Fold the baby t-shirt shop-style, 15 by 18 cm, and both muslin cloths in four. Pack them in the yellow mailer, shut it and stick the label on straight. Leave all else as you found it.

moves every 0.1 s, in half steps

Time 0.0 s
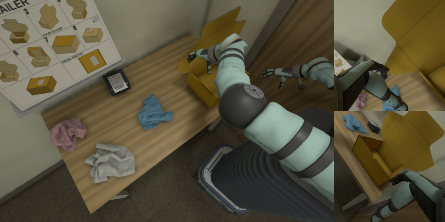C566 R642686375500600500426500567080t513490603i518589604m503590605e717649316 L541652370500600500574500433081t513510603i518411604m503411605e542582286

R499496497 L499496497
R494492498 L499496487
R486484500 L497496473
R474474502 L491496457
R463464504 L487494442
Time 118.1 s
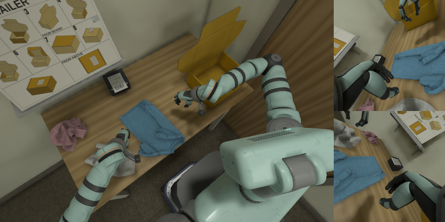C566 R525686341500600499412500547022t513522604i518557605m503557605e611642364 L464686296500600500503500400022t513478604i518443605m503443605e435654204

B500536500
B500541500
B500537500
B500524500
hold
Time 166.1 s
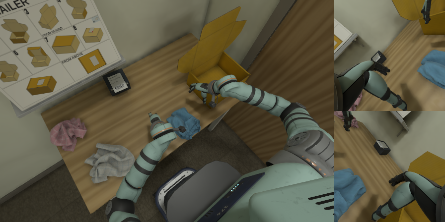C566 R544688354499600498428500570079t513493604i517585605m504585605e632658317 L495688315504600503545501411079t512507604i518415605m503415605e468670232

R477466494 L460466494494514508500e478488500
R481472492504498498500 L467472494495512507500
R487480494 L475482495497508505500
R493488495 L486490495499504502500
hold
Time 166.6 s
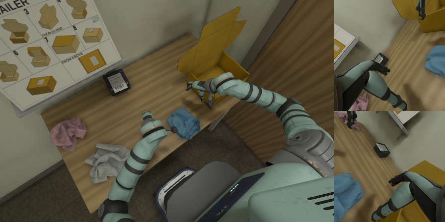C566 R541683353500600500427500569079t513493604i517585605m504585605e628657321 L489683314500600500538500407079t512507604i518415605m503415605e463667232

hold
R499498497
B500501500
B500508500
B500520500
B500533500
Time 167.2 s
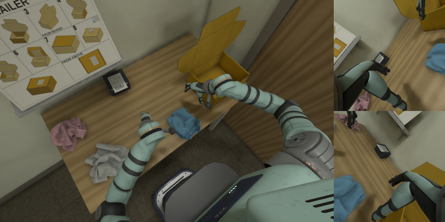C566 R537684350500600500427500569079t513493604i517585605m504585605e624657318 L485683311500600499538499407079t512507604i518415605m503415605e460667229

B500545500
B500553500
B500558501
B500559501
B500557500
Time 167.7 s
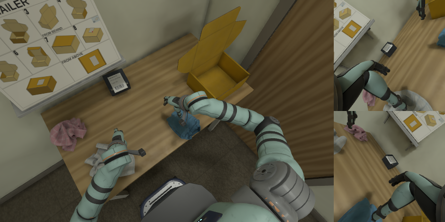C566 R511683331500600500427500568079t513493604i517585605m504585605e601657301 L459683291501600500538500407079t512507604i518415605m503415605e436667212

B500551500
B500541500
B500529500
B500516500
hold
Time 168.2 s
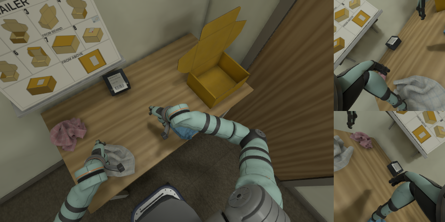C566 R497683320501600501427500569079t513493604i517585605m504585605e586657289 L445683281501600500538500407079t512507604i518415605m503415605e421667200

hold
hold
hold
hold
hold
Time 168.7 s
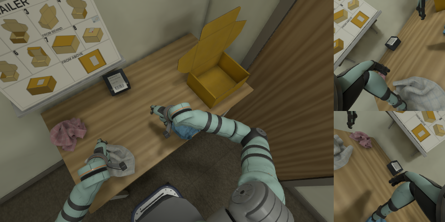C566 R498683321500600500427500568079t513493604i517585605m504585605e586657289 L446683282500600500538500407079t512507604i518415605m503415605e421667200

hold
hold
hold
R489496492500498500500t500505500i500496500m500495500 L485496490500502500500t500494500i500505500m500505500
R473494483500494500500t500511500i500490500m500489500 L468494480t500489500i500511500m500511500
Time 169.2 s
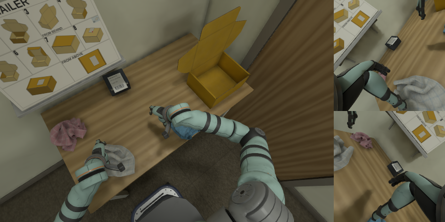C566 R498683321500600500427500568077t513494605i517584606m504584605e585657289 L445683281500600500537500407077t512506605i518416606m503416605e420667199

R455492474500492500500t500511500i500489500m500488500 L448494469500504500500t500489500i500511500m500512500
R444492468500490500500t500510500i501490500m500488500 L434494462500506500500t500490500i500510500m500512500
R442492467500490500500t500510500i501490500m500488500 L430492461500508500500t500489500i500511500m500512500
R444492468500490500500t500511500i500490500m500488500 L433492460500508500500t500488500i500511500m500512500
R444492468500488500500t500510500i500490500m500495500 L433492460500506500500i500506500m500505500
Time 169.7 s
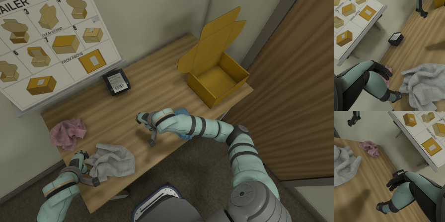C566 R482682312501600500420500560040t513512605i518566606m504564606e573660293 L427682270501600500531500405039t512487605i518435606m503436605e409665186

R444492468502488501500t500503500i500495500m500496500 L433494460500506500500t500497500i500505500m500504500
R444490468501490503500t500503500i500497500 L433494463500506500500t500497500m500502500
R446492470499490502500t500502499i500496499m500497499 L433492463500506500500t501494499i500507499m500504499
R455494474500492500500t500510498i500492498m500495499 L447494468499506502500t500499500i500501500m500501500
R469494481500494500500t500502500i500498500m500499500 L464496478t500499500
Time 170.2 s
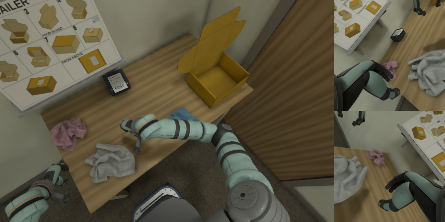C566 R468681304500600500415500553026t513520604i518558605m504560605e559661294 L410681261500600500526500403029t513482604i518441605m504439605e401660171

R485496490i500502500m500501500 L481496489
L496496495500500500500t500501500
Rt500498500 L503496499
hold
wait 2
R503496499
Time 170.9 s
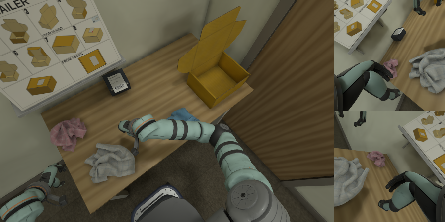C566 R467681303500600500415500552031t513517604i518561605m504562605e557661294 L408681260500600500526500403032t513483605i518439606m503439605e400660169

hold
hold
hold
R502502487500498500500t500503500i500499500 L508500513502504501500t500502500i500498500m500498500
R499506473t500507499i500497500m500498500 L516502530502506501500
R500512458500498500500t500502500i500499500m499500500 L521506546500508500500
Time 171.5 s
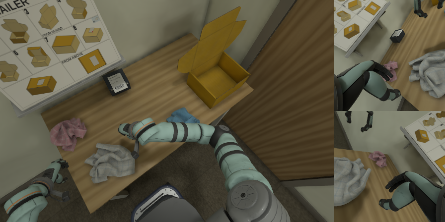C566 R467682300500600500414500551027t513521604i518560605m504561605e557662293 L410681265500600500523500403034t513484605i518437606m503437605e401660172

R498518450500496500500t500499500m500499500 L525510559500510500500
R499520448i500501500 L525512562500512500500
R499520448499496502500e497526473 L525514559502512501500
R498522450 L524518556502512501500
R499524453500496500500t500499500 L522520552500512500500
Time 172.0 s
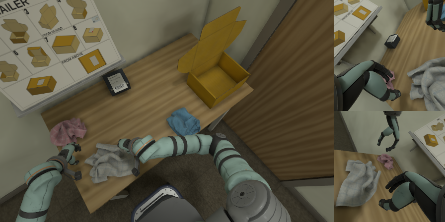C566 R466689286500600500412500548029t513519604i518560605m504560605e556669287 L416687282500600499512499401035t513485605i518437606m503437605e405660187

R499526456500494500500 L520522548502510501500
R499526460 L520522545502510501500
R499526463500496500500 L518524541502512501500
R500528466500496500500 L515526537503512499500
R499530470500496500500 L516528533501512498500
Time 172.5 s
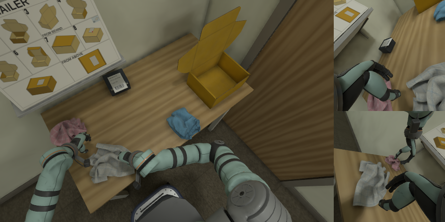C566 R466697276500600500411500545029t513518604i518560605m504560605e557673281 L421694294500600500501500400035t513485605i518437606m503437605e410660198

R499530473500496500500 L514528529500510500500
R500532476500496500500 L510530524502510501500
R499532480500496500500 L511532520502512501500
R501532484500496500500 L507532515502512501500
R502532487499496502500 L506532512500510500500
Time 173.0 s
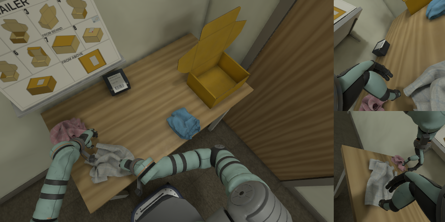C566 R466707271500600500409500541029t513518604i518560605m504560605e559676277 L423704301500600500490500401035t513485605i518437606m503437605e414660204

R500532493499496502500 L504534505500510500500
R501534496 L502536501502508501500
R501536498 L501538498
R501538498 L501542498
R501542498 L501548498
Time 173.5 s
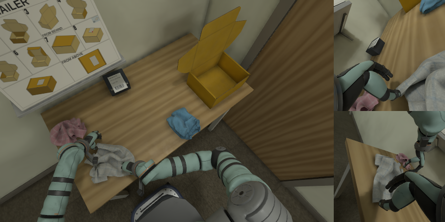C566 R466718270500600500408500540029t513518604i518560605m504560605e561677275 L423716301499600500485500401035t513485605i518437606m503437605e418661206

R501542498 L499548497
R501534498 L499540497
R499522497 L501528498
R499510497 L501512498
hold
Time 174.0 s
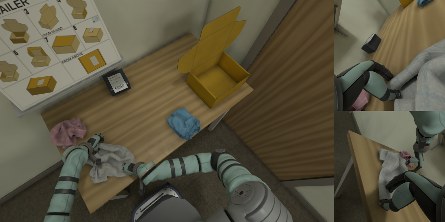C566 R466725270500600500408500540029t513518604i518560605m504560605e561678274 L423724301499600500485500401035t513485605i518437606m503437605e422663208

hold
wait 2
L501498498
R501498498
R501500498
R501502498 L501498498
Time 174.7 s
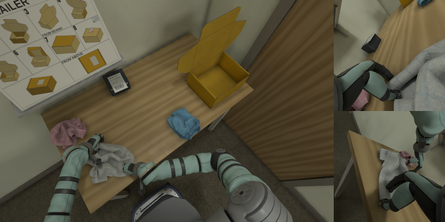C566 R466725270499600500408500540029t513518604i518560605m504560605e561678274 L423725301499600500485500401035t513485605i518437606m503437605e422663208

R501502498
R501502498
L499498497
hold
R500500500 L501498498
Ri500501501 L501498498
Rm499501501
hold
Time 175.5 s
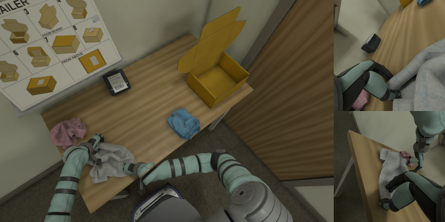C566 R466726270499600500408499540029t513518604i518560605m504560605e561678273 L423725301499600500486500401035t513485605i518437606m503437605e422663208

R501502498
hold
R500502500t500505500i500495500m500495500 Lt500494500i500507500m500505500
R499500502i500494500
R497500501m500495500 Lt500494500i500507500m500505500
R497502501t500504500i500494500m500495500 Lt500495500i500507500m500505500
R497502501t500504500i500494500m500495500 Lt500495500i500507500m500505500
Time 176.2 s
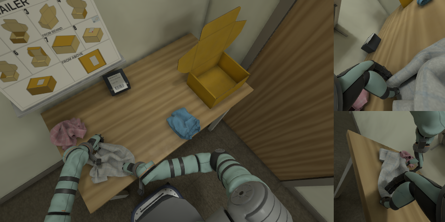C566 R465726270499600500408499540019t513523604i518554606m503555605e560678274 L423725301499600500486500401022t513479605i518445606m503442605e422663208

R497502501i500494500m500495500 L501498498i500507500m500505500
R497502501t500504500i500493499m500494499 L501500498t500496500i500507500m500506500
R497500501t500504500i500493499m500494500 Lt500495500i500507500m500506500
R497500501t500504500i500494500m500495500 Lt500495500i500507499m500506500
R494500501t500504500i500495500m500495500 L499500497t500495500i500508499m500506500
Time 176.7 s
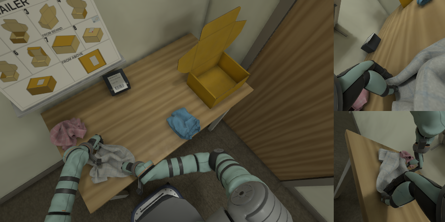C566 R464726271499600500408499540005t513528604i518546605m503547605e559678274 L423725301499600500486500401008t513473605i518454606m504451606e422663208

R497502501t500504500i500495500m500495500 Lt500494500i500508498m500506500
Rt500505500i500495499m500495500 Lt500496500m500506500
Rt500506500i500495499m500495500 Lt500498499i500504499m500506499
R500502500t500504499i500498499m500499499 Li499503499m500507499
Rt502520493i498488495m501494497 Lt501487496i499507497m500504498
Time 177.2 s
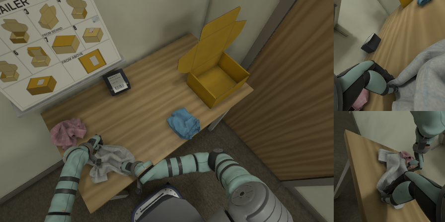C566 R463725271499600500408499540001t513529606i518542606m503542606e558678274 L423725301499600500486500401003t512473606i519457606m503457606e422663208

Rt504534483i497478489m502488494 L501500498t503471489i497517492m501507495
Rt506542474i497472483m502485491 Lt506459478i496525485m501511492
Ri499472483m502485491 Lt507459475i496526484m501512492
hold
Rt506542474m502485491
Lm501513492
hold
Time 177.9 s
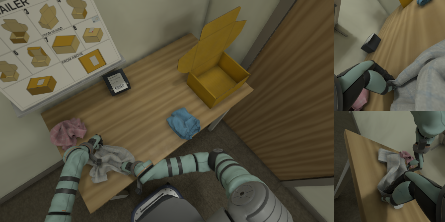C566 R463725271499600500408499540000t513529605i518541605m503542606e558678274 L423725301499600500486500401000t511468604i518459605m503458605e422663208

R501498498 L499496497
R501486498 L498486496500498500500i496526483
R503472499 L499470494500496500500
R502456501501498498500 L500456493499494497500
R503448502 L501448491499494497500
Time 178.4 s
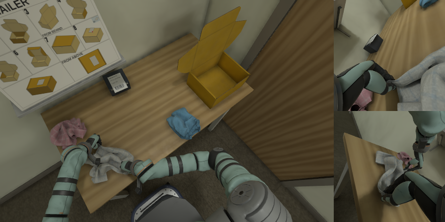C566 R463720272500600500408500539000t513529605i518541605m504542606e558677275 L423720301500600500488500401000t510467604i518460605m503458605e420663206

R504446505 L500446490500494500500
R504448505 L500448490500492500500
R503450507 L500450490500492500500
R503452509 L497452491500490500500
R503452509502502501500 L497452491501490498500
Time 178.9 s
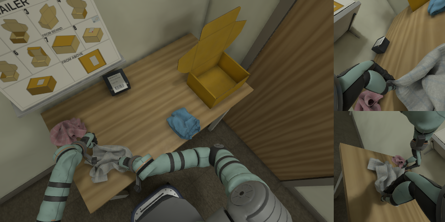C566 R464707274500600500408500539000t513529605i518541605m504542606e558675278 L423706298500600500496500400000t510467604i518460605m503458605e416662202

R503452509e495488518 L498452489503490499500
R503454514502502501500 L496454488502488501500
R503454517502502501500 L496454488502488501500i496525484
R504454519501502503500 L496454488502488501500
R502456521501502503500 L496456488503488499500
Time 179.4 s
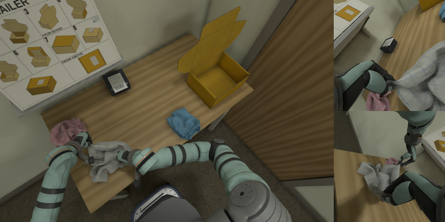C566 R465694278498600501409498541000t513529605i518541605m504542606e556672283 L421694296500600502507502400000t510467604i518460605m503458605e413662199

R501456523502502501500 L496456488503488499500
R502456526502502501500 L495456487500488500500
R502456528502502501500 L495456487500490500500
R501456530502504501500 L495456487502490501500
R502458533 L493458485502488501500
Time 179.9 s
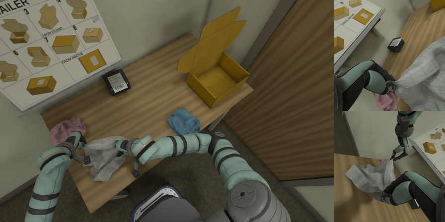C566 R465683286497600502410496543000t513529605i518541605m504542606e555667289 L420683293499600504518504402000t510467604i518461605m503458605e410660198

R500458534501502503500 L493458485503488499500
R499458536502502504500 L493458485503488499500
R500460539 L491460484502488501500
R501462540502502501500 L491462484502488501500
R500462542502504501500 L491462484502490501500
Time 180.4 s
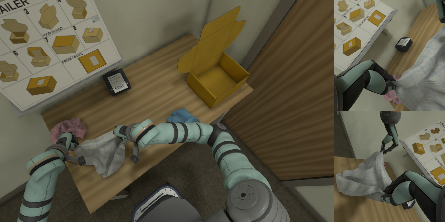C566 R464672297495600503411494545000t513529605i518541605m504542606e554661295 L417672289498600506529506405000t510467604i518461605m503458605e409659197

R501462544 L491462482502490501500
R501464544501502503500 L491462482502488501500
R500464546502502504500t506542474 L491464482503488499500
R499466543 L490468483503488499500
R500474534502502501500 L492474487500492500500
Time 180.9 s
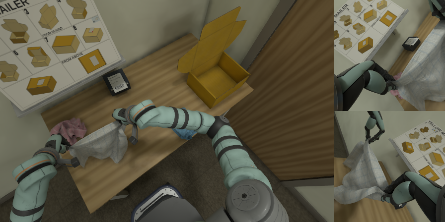C566 R463663310493600504412492546000t513529605i518541605m504542606e553654300 L415663284497600508539509408000t510467604i518461605m503458605e407657197

R501482523 L495482489500494500500
R502490511 L497490493
hold
hold
hold
